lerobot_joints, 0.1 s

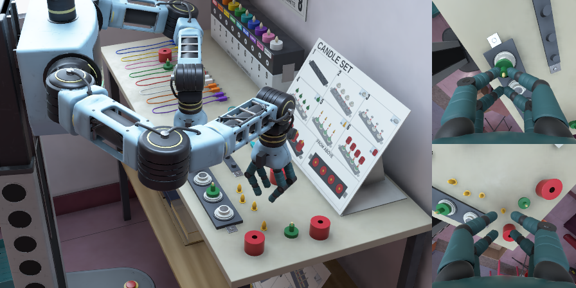R joints 84 57 -89 100 86 -87 87, 487 -268 110, 0 0 -100, 71 -70 0, 20, tips 18 -18 131, 19 19 131, -19 18 131, -19 -18 131. L joints 76 14 -93 109 -105 88 83, 333 -30 62, 0 0 -100, 97 -23 0, 6, tips 19 11 130, 19 -12 131, -19 -6 130, -19 6 130. Torso joints 678. Base. Camera 207 -1400 1015, 11 82 -56, 99 -14 0
{"right_j1.pos": 84.4, "right_j2.pos": 57.3, "right_j3.pos": -88.8, "right_j4.pos": 99.9, "right_j5.pos": 86.1, "right_j6.pos": -86.9, "right_j7.pos": 87.5, "right_grip.pos": 18, "right_thumb_x.pos": 18.4, "right_thumb_y.pos": -18.0, "right_thumb_z.pos": 131.2, "right_index_x.pos": 18.6, "right_index_y.pos": 18.7, "right_index_z.pos": 130.9, "right_middle_x.pos": -18.6, "right_middle_y.pos": 18.3, "right_middle_z.pos": 131.1, "right_ring_x.pos": -18.6, "right_ring_y.pos": -18.0, "right_ring_z.pos": 130.9, "left_j1.pos": 76.2, "left_j2.pos": 14.0, "left_j3.pos": -93.3, "left_j4.pos": 109.4, "left_j5.pos": -104.9, "left_j6.pos": 88.3, "left_j7.pos": 82.8, "left_grip.pos": 6, "left_thumb_x.pos": 18.6, "left_thumb_y.pos": 10.9, "left_thumb_z.pos": 130.2, "left_index_x.pos": 18.6, "left_index_y.pos": -11.5, "left_index_z.pos": 130.8, "left_middle_x.pos": -18.6, "left_middle_y.pos": -5.7, "left_middle_z.pos": 129.6, "left_ring_x.pos": -18.6, "left_ring_y.pos": 5.6, "left_ring_z.pos": 129.6, "t1.pos": 678.0, "forward.pos": 0.0, "left.pos": 0.0, "turn_left.pos": 0.0}

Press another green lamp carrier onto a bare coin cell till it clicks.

{"right_j1.pos": 84.4, "right_j2.pos": 57.4, "right_j3.pos": -88.8, "right_j4.pos": 99.9, "right_j5.pos": 86.2, "right_j6.pos": -86.9, "right_j7.pos": 87.4, "right_grip.pos": 18, "right_thumb_x.pos": 18.4, "right_thumb_y.pos": -18.2, "right_thumb_z.pos": 131.3, "right_index_x.pos": 18.6, "right_index_y.pos": 18.8, "right_index_z.pos": 130.8, "right_middle_x.pos": -18.6, "right_middle_y.pos": 18.0, "right_middle_z.pos": 131.2, "right_ring_x.pos": -18.6, "right_ring_y.pos": -17.9, "right_ring_z.pos": 130.6, "left_j1.pos": 76.1, "left_j2.pos": 14.4, "left_j3.pos": -93.3, "left_j4.pos": 109.6, "left_j5.pos": -105.0, "left_j6.pos": 88.2, "left_j7.pos": 82.7, "left_grip.pos": 0, "left_thumb_x.pos": 18.5, "left_thumb_y.pos": 1.3, "left_thumb_z.pos": 126.4, "left_index_x.pos": 18.6, "left_index_y.pos": 4.2, "left_index_z.pos": 123.4, "left_middle_x.pos": -18.6, "left_middle_y.pos": 6.0, "left_middle_z.pos": 124.0, "left_ring_x.pos": -18.6, "left_ring_y.pos": -6.1, "left_ring_z.pos": 124.1, "t1.pos": 678.0, "forward.pos": 0.0, "left.pos": 0.0, "turn_left.pos": 0.0}
